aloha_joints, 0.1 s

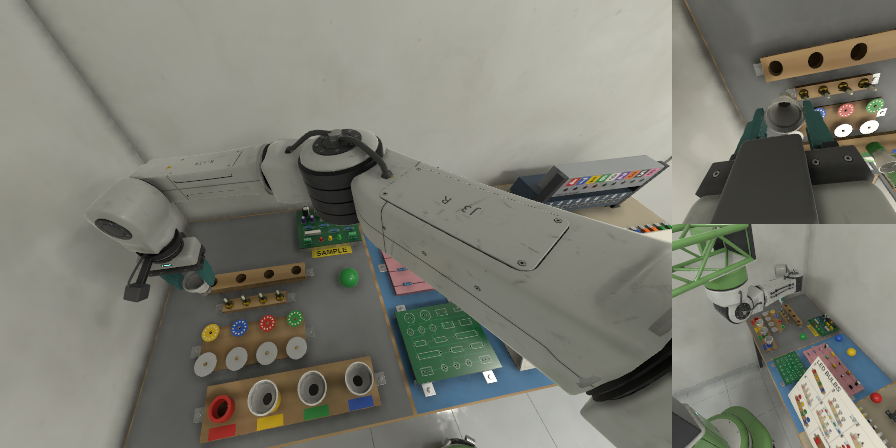R joints 4 79 -98 52 -94 77 -106, 884 276 125, 1 1 -100, -41 -91 -1, 53. Torso joints 539. Base. Camera 506 153 615, 53 -35 -77, -55 -83 0
[0.065, 1.381, -1.709, 0.909, -1.640, 1.336, -1.853, 0.56, 0.539, 0.000, 0.000, 0.000]

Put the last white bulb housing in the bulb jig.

[0.118, 1.399, -1.733, 1.147, -1.658, 1.352, -1.666, 0.53, 0.539, 0.000, 0.000, 0.000]
